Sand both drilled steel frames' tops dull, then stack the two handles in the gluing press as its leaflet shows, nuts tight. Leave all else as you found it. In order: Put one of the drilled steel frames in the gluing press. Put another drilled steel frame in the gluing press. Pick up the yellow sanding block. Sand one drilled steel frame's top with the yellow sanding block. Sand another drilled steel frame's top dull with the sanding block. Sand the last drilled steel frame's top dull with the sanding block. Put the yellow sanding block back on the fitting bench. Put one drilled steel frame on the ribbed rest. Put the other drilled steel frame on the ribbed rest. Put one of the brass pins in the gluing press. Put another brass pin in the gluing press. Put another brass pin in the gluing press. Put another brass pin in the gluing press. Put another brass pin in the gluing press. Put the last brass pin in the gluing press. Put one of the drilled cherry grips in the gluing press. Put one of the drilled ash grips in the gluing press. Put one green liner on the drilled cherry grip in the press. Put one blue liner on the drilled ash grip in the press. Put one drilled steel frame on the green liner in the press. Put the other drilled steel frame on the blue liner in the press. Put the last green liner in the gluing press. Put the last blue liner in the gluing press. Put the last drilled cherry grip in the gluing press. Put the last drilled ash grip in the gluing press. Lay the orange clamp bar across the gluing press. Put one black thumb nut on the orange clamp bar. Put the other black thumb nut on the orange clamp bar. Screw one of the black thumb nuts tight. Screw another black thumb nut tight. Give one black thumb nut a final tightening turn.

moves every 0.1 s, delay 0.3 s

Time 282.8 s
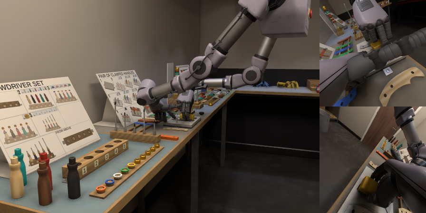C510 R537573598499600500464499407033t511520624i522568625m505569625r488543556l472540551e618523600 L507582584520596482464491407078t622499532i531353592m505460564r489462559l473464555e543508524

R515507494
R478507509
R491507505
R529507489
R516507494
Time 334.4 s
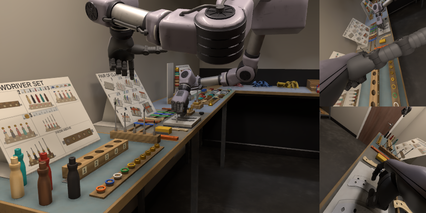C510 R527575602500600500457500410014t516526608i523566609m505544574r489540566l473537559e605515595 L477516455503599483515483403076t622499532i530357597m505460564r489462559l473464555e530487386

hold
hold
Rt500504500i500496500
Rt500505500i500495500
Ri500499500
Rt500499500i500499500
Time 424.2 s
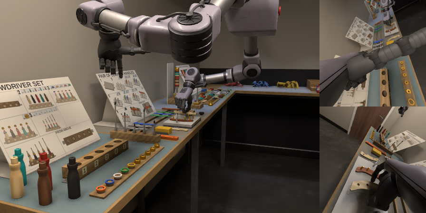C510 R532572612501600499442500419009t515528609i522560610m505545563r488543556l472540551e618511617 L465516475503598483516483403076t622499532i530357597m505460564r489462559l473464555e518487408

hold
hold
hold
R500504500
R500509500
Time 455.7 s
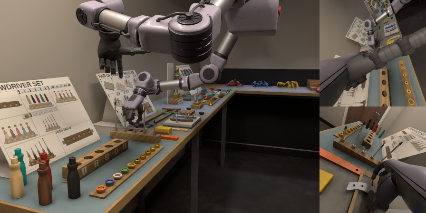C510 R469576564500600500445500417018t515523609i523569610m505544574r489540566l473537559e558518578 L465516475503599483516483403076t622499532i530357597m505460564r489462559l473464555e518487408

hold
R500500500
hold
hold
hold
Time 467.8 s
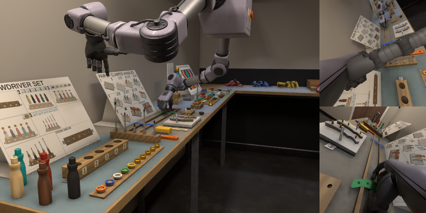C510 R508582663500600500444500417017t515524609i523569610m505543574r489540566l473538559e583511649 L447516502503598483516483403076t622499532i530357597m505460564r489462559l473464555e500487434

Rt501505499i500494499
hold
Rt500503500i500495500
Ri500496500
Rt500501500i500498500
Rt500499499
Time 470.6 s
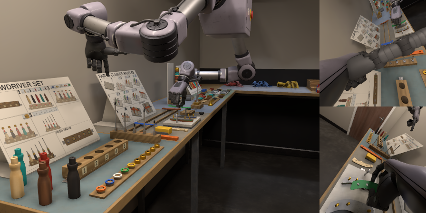C510 R524563603500600500443500418008t515529609i522560610m505543567r488541560l473539555e613515624 L447516502503598483516483403076t622499532i530357597m505460564r489462559l473464555e500487434

R500515500500501500500
R500506500
R500501500500500500500
hold
hold
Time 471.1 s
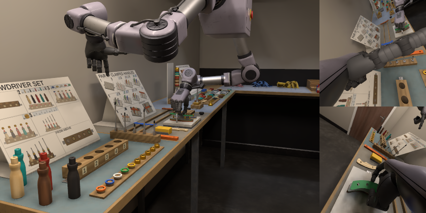C510 R526572597500600500443500418008t515529609i522560610m505543567r488541560l473539555e615517612 L447516502503598483516483403076t622499532i530357597m505460564r489462559l473464555e500487434

R500501501499501498500
R500503501498501497500
R499504501
R500505500
R500505500
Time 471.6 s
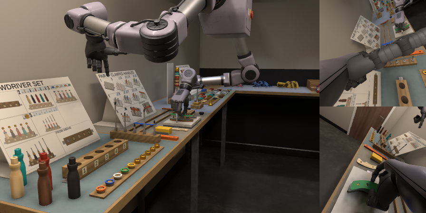C510 R526572598502600499442500418008t515529609i522560610m505543567r488541560l473539555e615517612 L447516502503598483516483403076t622499532i530357597m505460564r489462559l473464555e500487434

R500505500
hold
hold
hold
R500503500
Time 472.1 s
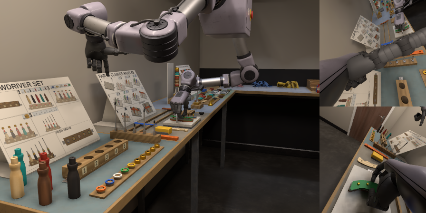C510 R526575598503600498442500418008t515529609i522560610m505543567r488541560l473539555e614518611 L447516502503598483516483403076t622499532i530357597m505460564r489462559l473464555e500487434

R500505500
R500504500
hold
Rt502504498i500495497
hold
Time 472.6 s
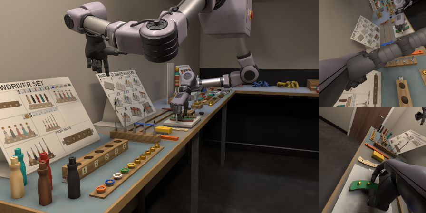C510 R526576597503600498442500418008t515529609i522560610m505543567r488541560l473539555e613518611 L447516502503598483516483403076t622499532i530357597m505460564r489462559l473464555e500487434

Rt501503499i500496498
Rt500502500i500499500
Rt499500500i500501501
hold
Rt500499500i500502500
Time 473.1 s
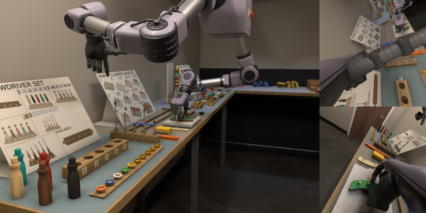C510 R526576598503600498442500418009t516528609i522560609m505543567r488541560l473539555e613518611 L447516502503598483516483403076t622499532i530357597m505460564r489462559l473464555e500487434

Rt500498500i500502500
Rt500496500i500504500
Rt500494500i501508500m500500502r500500502l500500501
Rt501496500m500500504r500499504l500499503
Rt500499500i500504500m500500505r500499504l500499504
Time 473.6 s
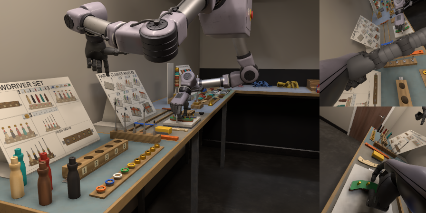C510 R526576598503600498442500418011t515527609i522562610m505543567r488541560l473539555e613518611 L447516502503598483516483403076t622499532i530357597m505460564r489462559l473464555e500487434

R500498500t500501500m500500504r500500504
R500484500m500500503r500500502l500500502
R497470499
R482466497r500500501
R465472494500499500500
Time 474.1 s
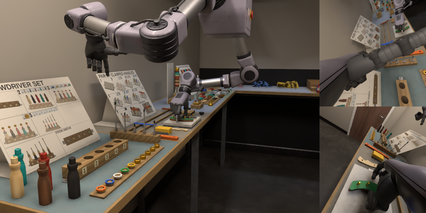C510 R526575598503600498442500418018t515523609i523569610m505543573r489540565l473538558e613518611 L447516502503598483516483403076t622499532i530357597m505460564r489462559l473464555e500487434

R451484492
R446494491500499501500
R445499491501499501500
R444500490501499501500
R443500491
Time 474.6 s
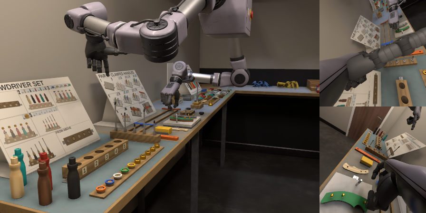C510 R511563595502600499443500418017t515524609i523569610m505543574r489540566l473538559e601523609 L447516502503598483516483403076t622499532i530357597m505460564r489462559l473464555e500487434

R448503491500499501500
R461512494
R476523496
R491529499501500501500
R497528499
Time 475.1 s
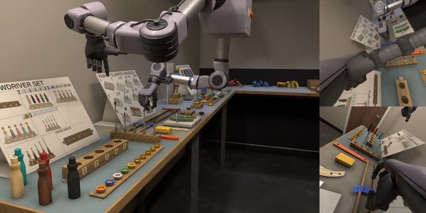C510 R483564590501600499445500417017t515524609i523569610m505543574r489540566l473538559e572526599 L447516502503598483516483403076t622499532i530357597m505460564r489462559l473464555e500487434

R500517500
hold
hold
R501500500
R501502500
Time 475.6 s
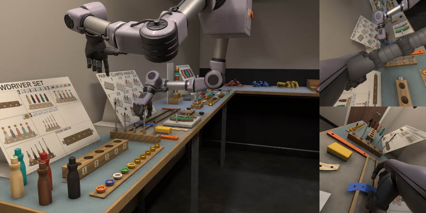C510 R479575589501600500445500417017t515524609i523569610m505543574r489540566l473538559e567526598 L447516502503598483516483403076t622499532i530357597m505460564r489462559l473464555e500487434

R501508500
R500516500
R500517500
R500514500
R500507500
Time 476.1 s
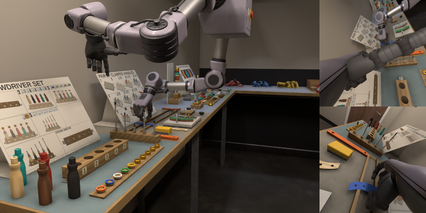C510 R479577589500600500445500417017t515524609i523569610m505543574r489540566l473538559e567526598 L447516502503599483516483403076t622499532i530357597m505460564r489462559l473464555e500487434

hold
hold
Rt500501500i500497500
Rt500504500i499494500
hold
Ri499494499
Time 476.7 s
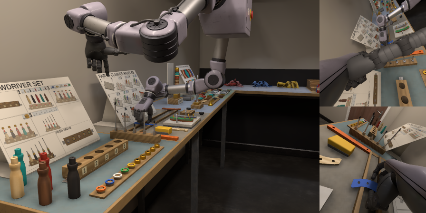C510 R479582589500600500445500417017t515524609i523569610m505543574r489540566l473538559e567526598 L447516502503598483516483403076t622499532i530357597m505460564r489462559l473464555e500487434

Rt500502499i499494499
Rt500502500i499494500
Rt500499499i500499499
Rt501502499i500498498m500500499r500500498l500500499
Rt501503498m500500497r500500497l500500498
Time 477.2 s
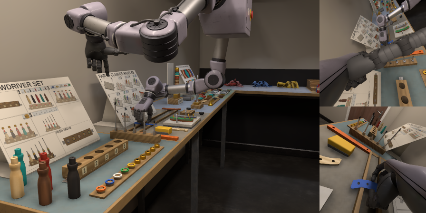C510 R479582589500600500445500417009t515527608i522561610m505543574r489540566l473538559e567526598 L447516502503599483516483403076t622499532i530357597m505460564r489462559l473464555e500487434

Rt501505499i500496499l500500497
R500498500m500500497r500500497
R500484500m500500497r500500497l500500498
R502468500m500500497l500501498
R508457504t501506498i500495498r500501498
R518456508t501507498i500494498m500501498r500501498l500501498
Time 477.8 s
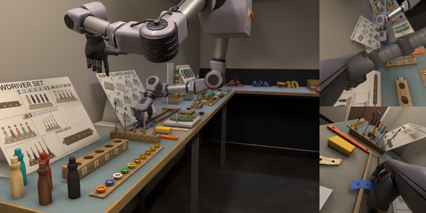C510 R479581589500600500445500417009t515528608i522560610m505543570r489540562l473538556e567526598 L447516502503598483516483403076t622499532i530357597m505460564r489462559l473464555e500487434

R534470515i500493497m500501498r500501498l500501498
R546487520500501500500t501508497i499492496m500500497r500501498
R554497523
R553500523t501509497m500500497r500501498l500501498
R553501523
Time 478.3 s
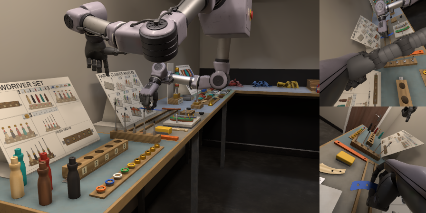C510 R489563593499600500444500417009t515528609i522559610m505544567r488541559l473539553e574526601 L447516502503599483516483403076t622499532i530357597m505460564r489462559l473464555e500487434

R554501523
R555501523499501499500
R551502523
R541509518
R528516512
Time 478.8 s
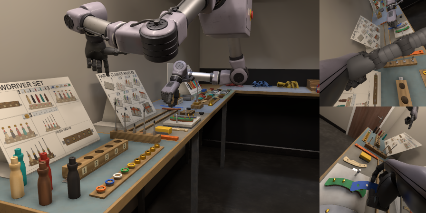C510 R516562606499600500444500417009t515528609i522559610m505544563r488543557l472540551e603521619 L447516502503599483516483403076t622499532i530357597m505460564r489462559l473464555e500487434

R514522506
R506523503
R501516500
hold
R499500500501500500500
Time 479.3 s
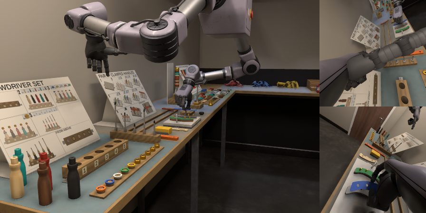C510 R532569613500600499443499418009t514528609i522559610m505544563r488543557l472540551e620508632 L447516502503599483516483403076t622499532i530357597m505460564r489462559l473464555e500487434

R500500500
hold
hold
R500501500500502499500
R499502500500504498500
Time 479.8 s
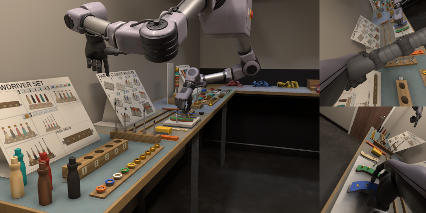C510 R532572613500600500443500418009t514528609i522559610m505544563r488543557l472540551e620509630 L447516502503598483516483403076t622499532i530357597m505460564r489462559l473464555e500487434

R499504500
R499505500
R500505500
R500505500
hold
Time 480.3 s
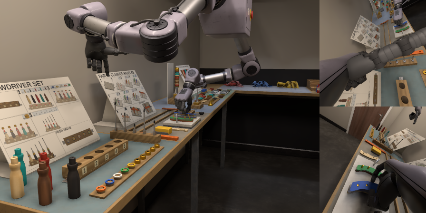C510 R532573613502600500440501420009t514528609i522559610m505544563r488543557l472540551e620510629 L447516502503598483516483403076t622499532i530357597m505460564r489462559l473464555e500487434

hold
R500500500
hold
hold
R500503500
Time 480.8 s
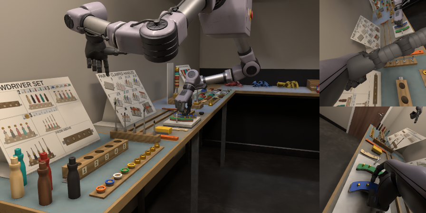C510 R532575613502600500440501420009t514528609i522559610m505544563r488543557l472540551e620510628 L447516502503599483516483403076t622499532i530357597m505460564r489462559l473464555e500487434

R500505500
hold
hold
hold
Rt501504498i499496498
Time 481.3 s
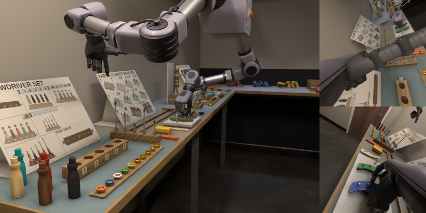C510 R532576613502600500440501420009t514528609i522559610m505544563r488543557l472540551e619511627 L447516502503598483516483403076t622499532i530357597m505460564r489462559l473464555e500487434

Rt499500500i500499500
Rt500499500i500501500
Rt500499500
Rt500498500i500502500
Rt500498500i500503500m500500501r500500501l500500501
Rt501496500i501507500m500499506r500498505l500499504
Rt501496499i501508499m500499507r500498506l500499504
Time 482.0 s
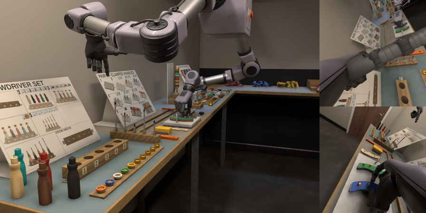C510 R532576613502600500440501420010t514527609i522560610m505544563r488543557l472540551e619511627 L447516502503599483516483403076t622499532i530357597m505460564r489462559l473464555e500487434

Rt501498499m500499507r500498506l500499505
Ri500503500m500500505r500499504l500499504
R500491500t500501500m500501504r500500503l500499504
R500475501r500500502l500499502
R498466511l500499501
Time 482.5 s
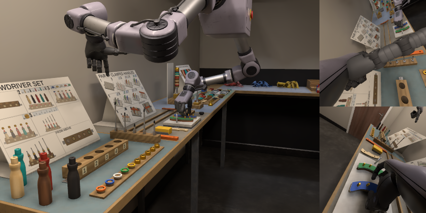C510 R532576613502600500440501420018t515523608i523568609m505543570r489540563l473539555e619511627 L447516502503598483516483403076t622499532i530357597m505460564r489462559l473464555e500487434

R494469528500499500500
R491481544500497500500
R489491553500497500500
R489498557500497500500
R489500557500497500500
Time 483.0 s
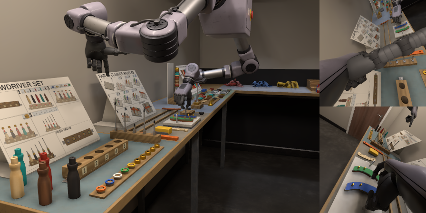C510 R531565618502600500440501420018t515524608i523569610m505544574r489540566l473538559e620505638 L447516502503599483516483403076t622499532i530357597m505460564r489462559l473464555e500487434

R488500557500497501500
R488500558500497501500
R489501557501497500500
R489501557501496500500
R488501556501496500500
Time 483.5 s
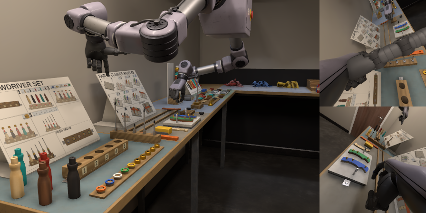C510 R525562646501600499445500416018t515524608i523569610m505544574r489540566l473538559e610499654 L447516502503599483516483403076t622499532i530357597m505460564r489462559l473464555e500487434

R488501557501497500500
R490506550501498500500
R492515539501498500500
R495523523501498500500
R497529509
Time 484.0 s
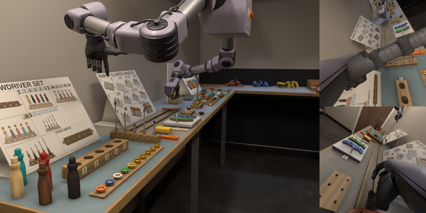C510 R518562675500600499450499413018t515524608i523569610m505544574r489540566l473538559e593499661 L447516502503599483516483403076t622499532i530357597m505460564r489462559l473464555e500487434

R500525502
R500514499
hold
hold
hold
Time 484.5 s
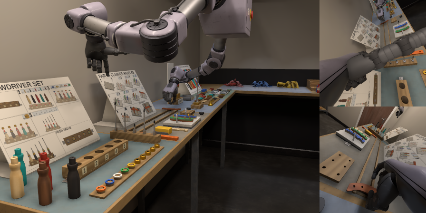C510 R516573687500600499452499412018t515524608i523569610m505544574r489540566l473538559e579501661 L447516502503598483516483403076t622499532i530357597m505460564r489462559l473464555e500487434

R500508499
R500516499
R500518498
R500514499
R500508500
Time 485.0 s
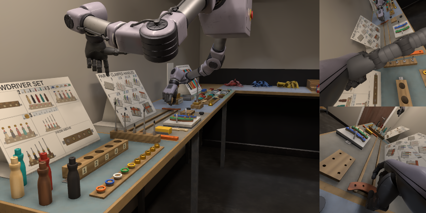C510 R516575687500600500452500412018t515524608i523569610m505544574r489540566l473538559e578502661 L447516502503599483516483403076t622499532i530357597m505460564r489462559l473464555e500487434

hold
hold
hold
Rt501503500i500496500
Rt500504500i499495500
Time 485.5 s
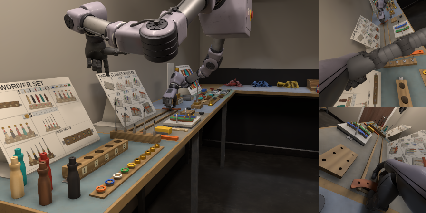C510 R515581686500600500452500412018t515524608i523569610m505544574r489540566l473538559e575503659 L447516502503598483516483403076t622499532i530357597m505460564r489462559l473464555e500487434

Rt500504500i499495500
Ri500495500
Rt500502500i499495500
Ri499495500
Rt501499500i500498499
Rt501503498i500496497m500500498r500500498l500500499
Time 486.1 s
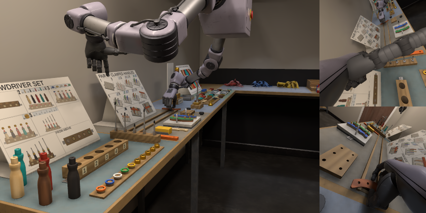C510 R516581686500600500452500412011t515528608i522564610m505544574r489540566l473538559e575503659 L447516502503598483516483403076t622499532i530357597m505460564r489462559l473464555e500487434

Rt501507497i499494496m500500497r500500497l500500497
Rt501505498i500496498m500500497
Rt501507498i500493497m500500497r500500497
Rt501508498m500500497r500500497l500500498
R500492500t501509498i500492497m500500497l500500498
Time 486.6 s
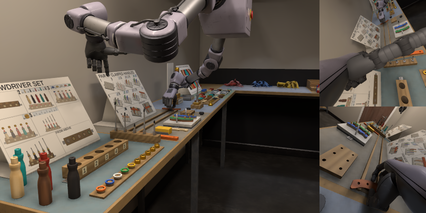C510 R516581686500600500452500412010t515528608i522561609m505544572r489540564l473538557e575503659 L447516502503599483516483403076t622499532i530357597m505460564r489462559l473464555e500487434

R500477500t501509497i499491496m500500497r500500497l500500498
R500463497t501509497m500500497l500501498
R502457488
R503464473m500500497r500501498l500501498
R505478457499501500500
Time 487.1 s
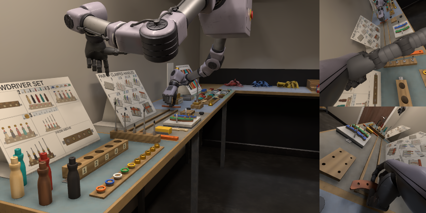C510 R516575686500600500452500412009t515528609i522561610m505544567r489540559l473538554e578502660 L447516502503599483516483403076t622499532i530357597m505460564r489462559l473464555e500487434

R505492448499502500500
R506498444499503500500m500501498r500501499l500501499
R505500445
R505501445499502500500
R505501444499502500500r500501499l500501499
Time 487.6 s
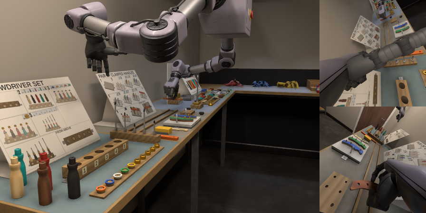C510 R518562668500600501451501413009t515528609i522561610m505544564r488541557l473539552e595500660 L447516502503599483516483403076t622499532i530357597m505460564r489462559l473464555e500487434

R505500445499502501500
R506500444499502501500
R505500446499502500500
R505500446499502500500
R505500445499502500500
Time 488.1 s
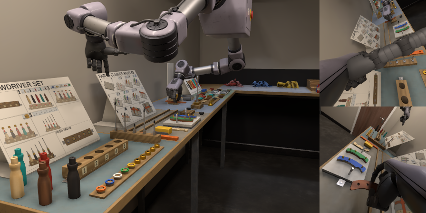C510 R521562639500600501448501415010t515528609i522561610m505545562r488543556l472540551e607503651 L447516502503598483516483403076t622499532i530357597m505460564r489462559l473464555e500487434

R506500445499502500500
R505500444499502500500
R505504452499502500500
R503510462
R502517477
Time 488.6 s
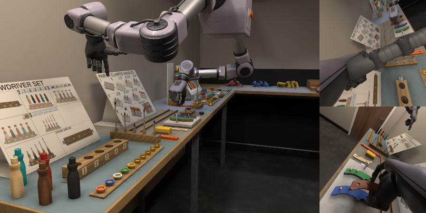C510 R525562611500600501444500417009t515528609i522561610m505545562r488543556l472540550e613512633 L447516502503598483516483403076t622499532i530357597m505460564r489462559l473464555e500487434

R501521490500500500500
R501519498
hold
hold
hold
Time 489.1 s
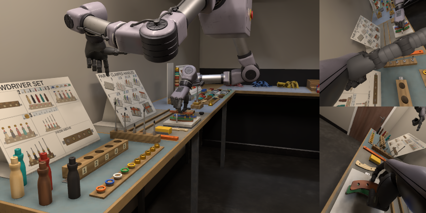C510 R526569597500600500443500418009t515528609i522561610m505545562r488543556l472540550e615517613 L447516502503598483516483403076t622499532i530357597m505460564r489462559l473464555e500487434

hold
R500503501
R499506501499501499500
R499508501
R500506500
R501504500
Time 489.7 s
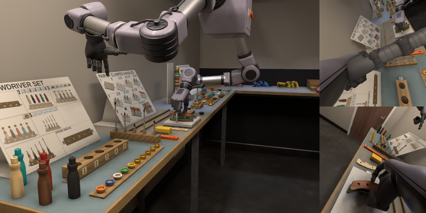C510 R526571597500600500443500418009t515528609i522561610m505545562r488543556l472540550e615517612 L447516502503599483516483403076t622499532i530357597m505460564r489462559l473464555e500487434

hold
hold
hold
R500502500
R500503500
R499503500
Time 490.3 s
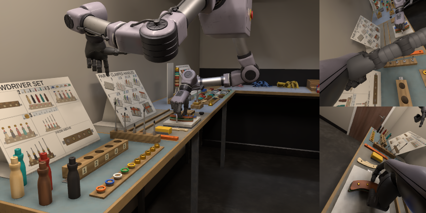C510 R526574597501600499442500418009t515528609i522561610m505545562r488543556l472540550e615518611 L447516502503598483516483403076t622499532i530357597m505460564r489462559l473464555e500487434

hold
hold
hold
hold
Rt501505498i500495498
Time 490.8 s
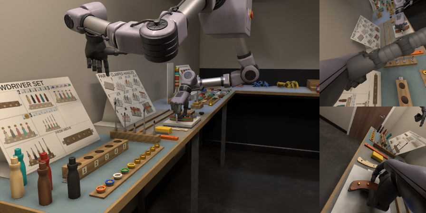C510 R526575597501600499442500418010t515528609i522561610m505545562r488543556l472540550e614518611 L447516502503598483516483403076t622499532i530357597m505460564r489462559l473464555e500487434

Rt500501500i500499500
Rt500499500i500501500
hold
Rt500498500i500502500
Rt500497500i500504500m500499502r500499502l500499501
Rt501494500i501507500m500499504r500499503l500499503
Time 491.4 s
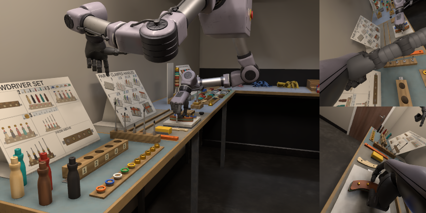C510 R526575597501600499442500418010t515528609i522561610m505545562r488543556l472540550e614518611 L447516502503598483516483403076t622499532i530357597m505460564r489462559l473464555e500487434

Rt501496500m500499506r500499505l500499504
Rt500499500m500500506r500499505l500499504
Rt500501500m500500506r500499506l500499505
R501491500m500500505r500499505
R501476501m500500504l500499503
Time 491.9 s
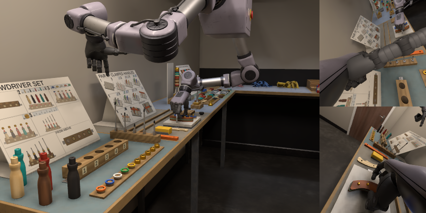C510 R526575597501600499442500418018t515523609i523568610m505544567r488541560l473539554e614518611 L447516502503598483516483403076t622499532i530357597m505460564r489462559l473464555e500487434

R503469505500497500500l500499502
R507473511500492500500r500500501
R510482516500487499500
R511489518500483499500
R512494519500481500500
